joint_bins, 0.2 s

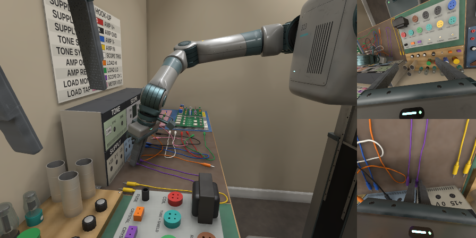R joints 82 10 -112 86 -116 69 -74, 661 -11 18, 29 -10 -95, 33 95 0, 10. L joints 122 58 -126 91 -57 73 -162, 617 385 314, 3 -33 -94, 9 94 -33, 128. Torso joints 765. Base. Camera 463 610 367, 6 -96 -28, -100 -8 3

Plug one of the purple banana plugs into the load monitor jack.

137 138 129 147 130 133 129 0 128 128 128 128 128 128 128 255 128 128 128 128
